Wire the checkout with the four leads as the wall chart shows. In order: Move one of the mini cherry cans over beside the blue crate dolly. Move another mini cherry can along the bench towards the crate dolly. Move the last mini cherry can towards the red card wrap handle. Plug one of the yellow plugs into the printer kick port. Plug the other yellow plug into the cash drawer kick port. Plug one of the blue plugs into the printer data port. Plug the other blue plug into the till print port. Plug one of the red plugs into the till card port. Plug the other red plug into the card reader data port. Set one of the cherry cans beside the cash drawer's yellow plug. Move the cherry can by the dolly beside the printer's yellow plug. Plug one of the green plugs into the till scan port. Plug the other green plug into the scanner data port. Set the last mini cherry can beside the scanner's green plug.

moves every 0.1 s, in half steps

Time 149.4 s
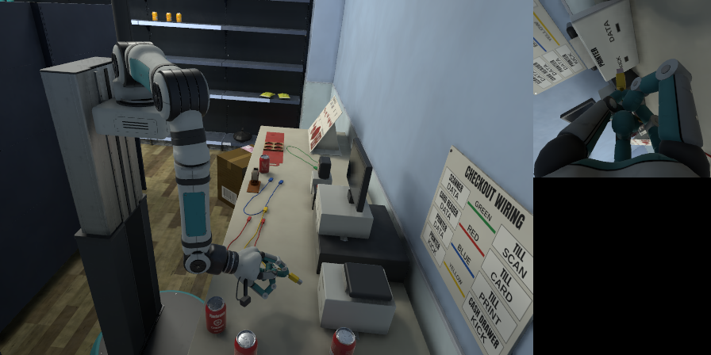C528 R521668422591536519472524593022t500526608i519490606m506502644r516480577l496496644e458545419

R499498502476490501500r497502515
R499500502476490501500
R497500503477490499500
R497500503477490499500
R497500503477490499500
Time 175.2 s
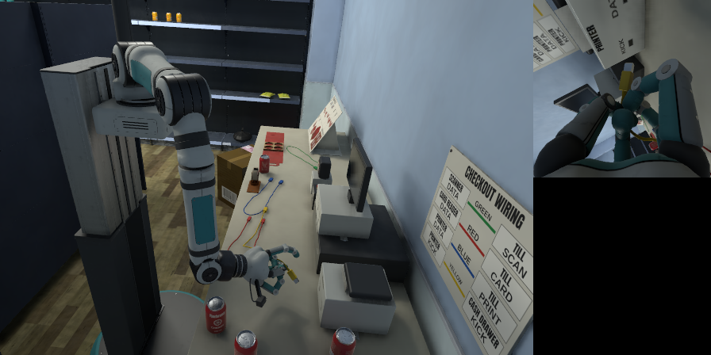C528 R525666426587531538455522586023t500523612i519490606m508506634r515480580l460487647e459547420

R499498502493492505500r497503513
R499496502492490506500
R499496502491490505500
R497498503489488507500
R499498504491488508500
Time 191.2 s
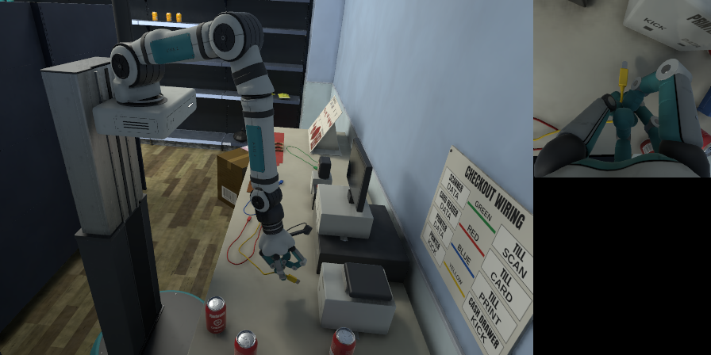C528 R522676428524596484435504424020t500522613i519490606m505507646r515481583l492497647e483518451

R500498497514522509500
R500498497518522507500
R497496495519524505500
R495496496519524505500
R497498497519522502500
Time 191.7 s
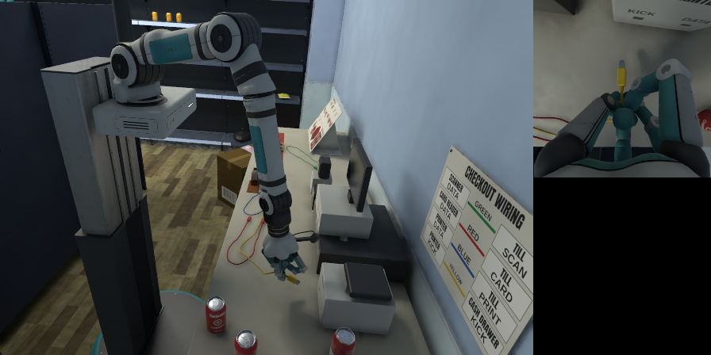C528 R522676428515599496420510441020t500522613i519490606m505507646r515481582l492497647e482518449

R498498496521522499500
R497498497521522499500
R498498496523522498500
R497498497523522498500
R498498496522522495500
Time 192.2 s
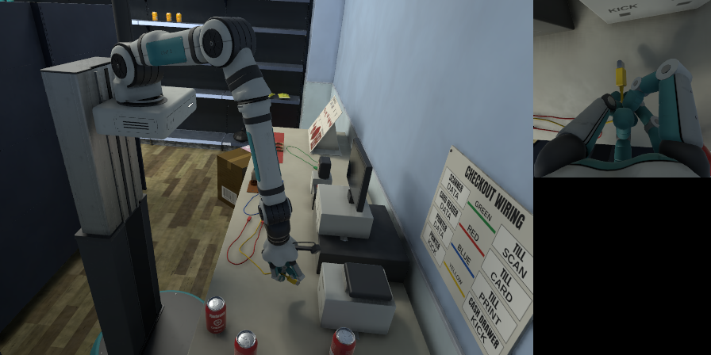C528 R522676427517598510410519460020t500522613i519490606m505507646r515481583l492497647e479521443

R497498497522520495500
R497498497521520494500
R497498497521520494500
R497498497522522492500
R497498497522520492500
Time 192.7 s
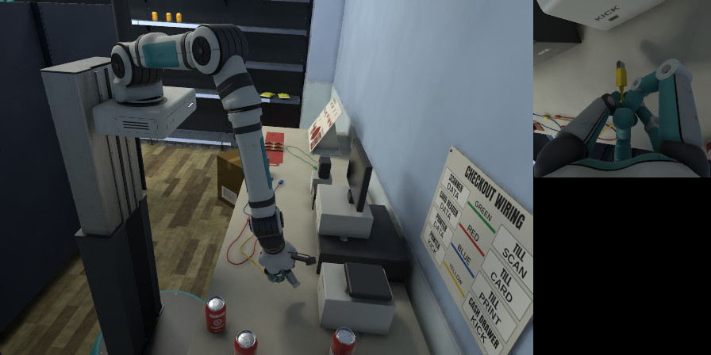C528 R522676427525593526406530483020t500522613i519490606m505507646r515481582l492497647e475524437

R496498499520520491500
R496498499520520488500
R496498499520520488500
R497498497520520488500
R497498497520520488500
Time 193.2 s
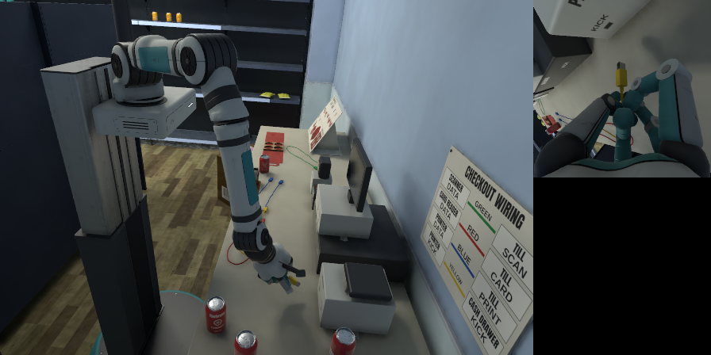C528 R522676427539584537408539508020t500522613i519490606m505507646r515481583l492497647e470529430

R496500499520520488500
R496500499520522488500
R497498500517520488500
R496500502516520487500
R496498502513516487500
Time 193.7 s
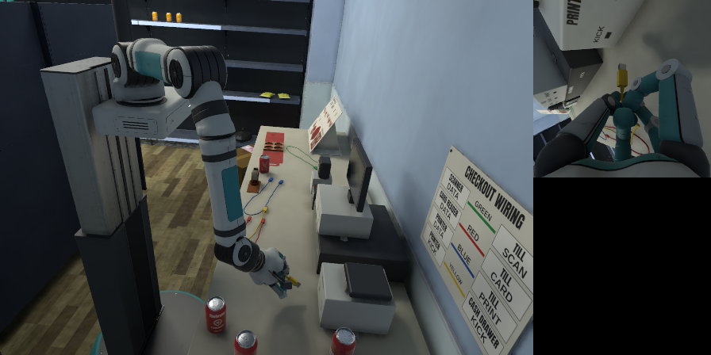C528 R522675426557570542418546535020t500522613i519490606m505507646r515481583l492497647e465535425

R496498502509512492500
R497498500507508495500
hold
hold
hold
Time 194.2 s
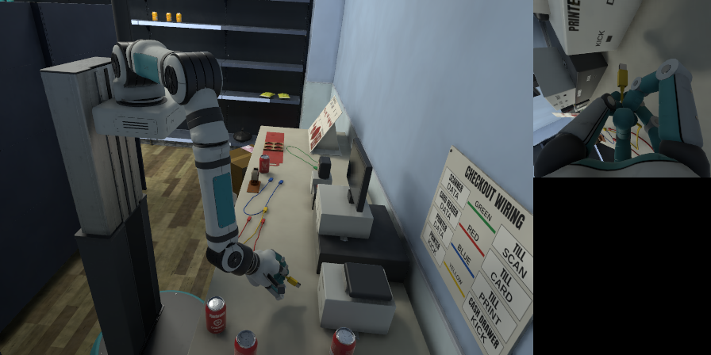C528 R522675426563565542423547542020t500522613i519490606m505507646r515481582l492497647e464537424

R499498502504502498500
R497500503511506496500
R496500502515508497500
R497500500517510496500
R497498500517510496500
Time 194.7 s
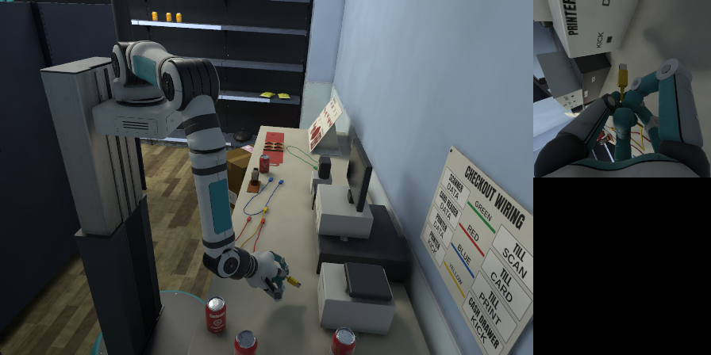C528 R522675426567559545426544551020t500522613i519490606m505507646r515481583l492497647e462541422

R496500502517508496500
R499498502514506496500
R497498503510506498500
hold
hold
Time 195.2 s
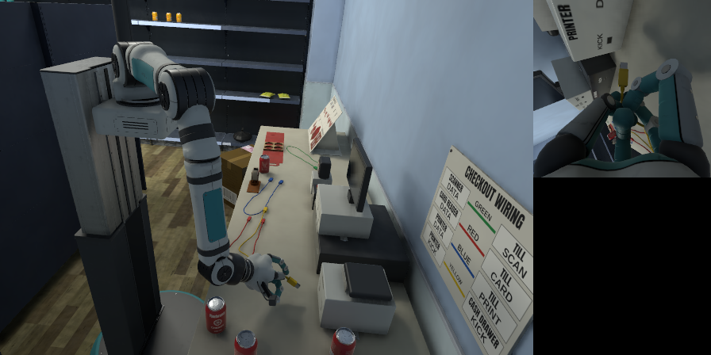C528 R522675426571553547431540560020t500522614i519490606m505507646r515481582l492497647e460545421

hold
hold
hold
Rm494491492l510503493
Rm490486489l516505489
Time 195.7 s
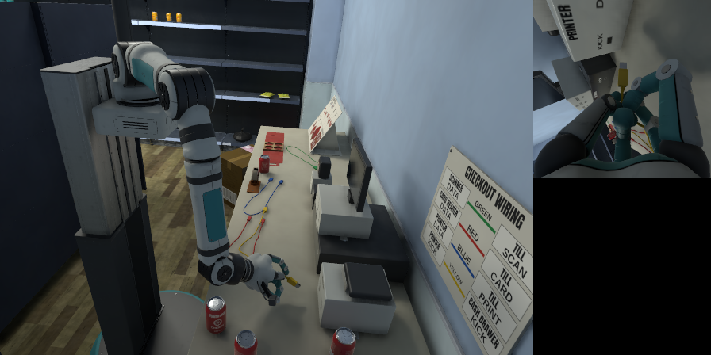C528 R522675426571553547431540560019t500522613i519490606m504506646r515481583l493498646e460545421

Rm490486488l515505489
Rm490488488l514506489
Rm489489489
Rm489490489l514508489
Rm488490488
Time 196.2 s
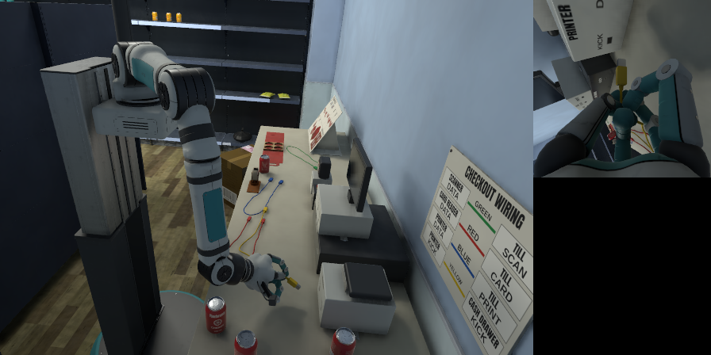C528 R522675426571553547431540560018t500522614i519490606m505501643r515481582l497495644e460545421

hold
hold
Rm488489488
hold
hold
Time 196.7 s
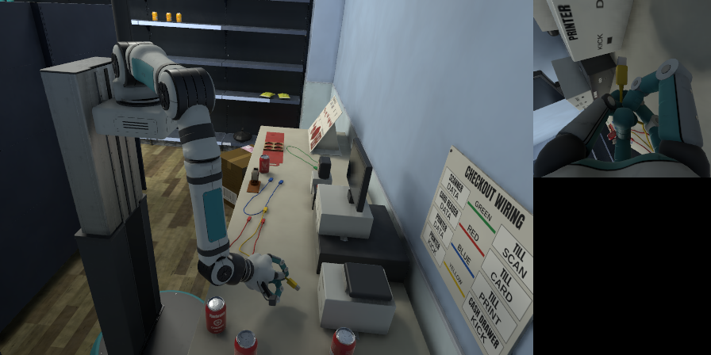C528 R522675426571553547431540560018t500522613i519490606m505501642r515481583l497495644e460545421

hold
hold
hold
R499500502493498499500
R497500503484496497500
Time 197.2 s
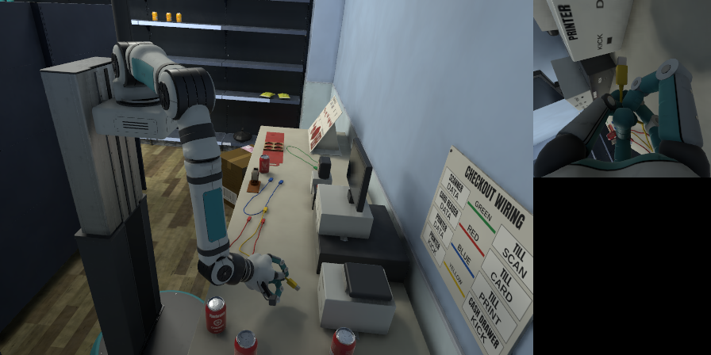C528 R522675426571553547431540560018t500522614i519490606m505501642r515481583l497495644e460544421

R499500504478494498500
R498500506476492498500
R498500506476490498500
R499498504476492498500
R499500504477492499500
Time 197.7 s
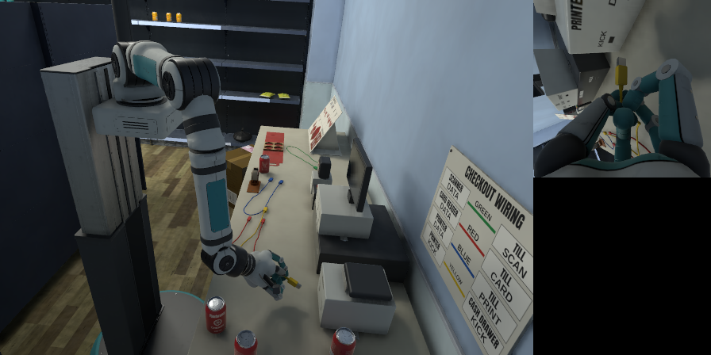C528 R521676427569561539428554543018t500522613i519490606m505501642r515481583l497495644e463539423

R497500503477490499500
R497500503477488499500
R499500504479488501500
R499500504479490501500
R499498504477488502500
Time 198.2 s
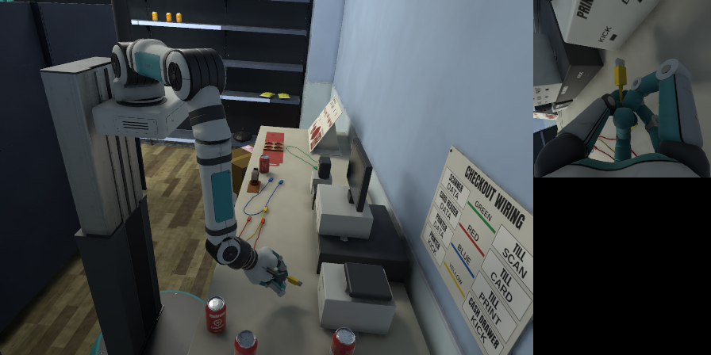C528 R521677427565569532424561524018t500522613i519490606m505501642r515481583l497495644e465535425

R499500504477488502500
R499500504479488501500
R497500503483490502500
R497498503489492501500
R499498502494496501500
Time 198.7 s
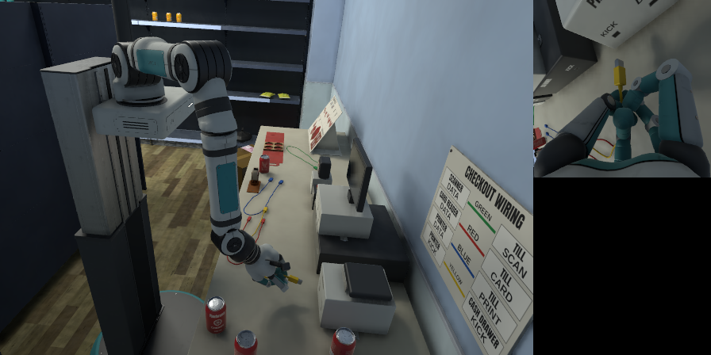C528 R521678427561574526422562507018t500522614i519490606m505501642r515481583l497495644e468532428

hold
hold
hold
hold
R499498502499494507500m498499499r499500502l501502499
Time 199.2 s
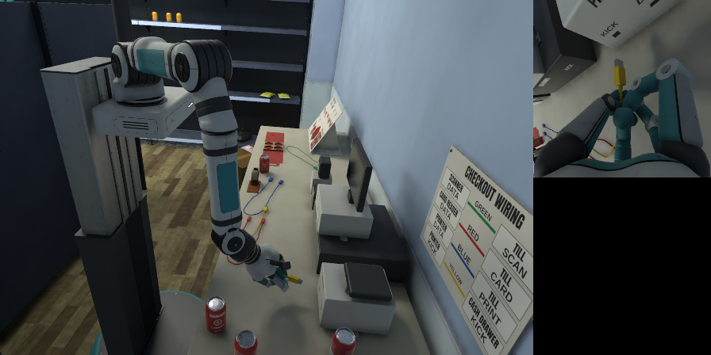C528 R521678427561575526422562505018t500522613i519490606m505501642r515482583l497495644e468531428

R500498503497490516500
R500498503493488521500r499500502
R497498503491488524500m498499499r499500502l501502499
R497498503490488525500
R500496503485488524500m498499499r499500502
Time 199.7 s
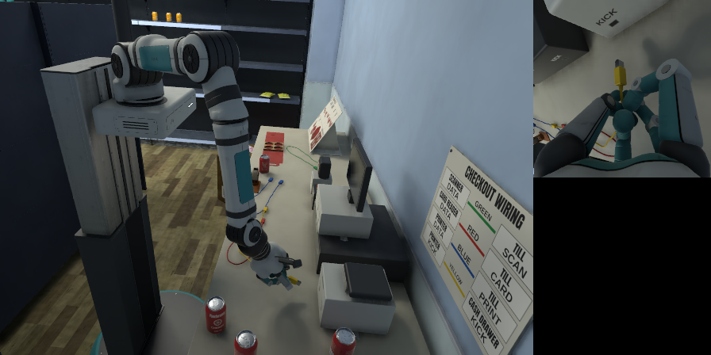C528 R521678428543586527412546493018t500522613i519490606m506502643r515482580l495495645e472527433

R499498504482488522500m498499499r499500502
R499498504482488522500
R499498504479490519500m498499499l501502499
R499498504476490517500
R496500505477490515500m498499499
